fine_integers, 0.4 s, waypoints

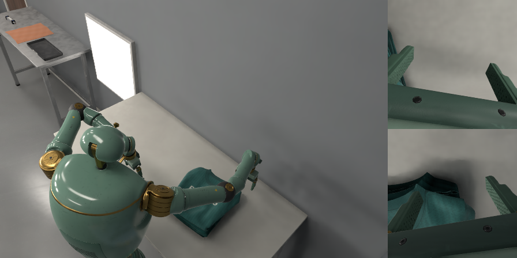R 537 -525 119, 1 0 -100, -31 -95 0, 95. L 331 41 208, 10 -5 -99, 47 88 0, 109. Base. Camera -574 -545 1496, 70 21 -68, 33 -94 5
53657,-52540,11869,-31018,4934,-92,9452,33115,4136,20846,7356,29434,-338,10890,0,0,0

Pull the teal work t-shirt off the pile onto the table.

51337,-51284,11883,-30996,4955,-75,8952,33034,4098,20932,7355,29431,-335,10890,-3,-41,-1
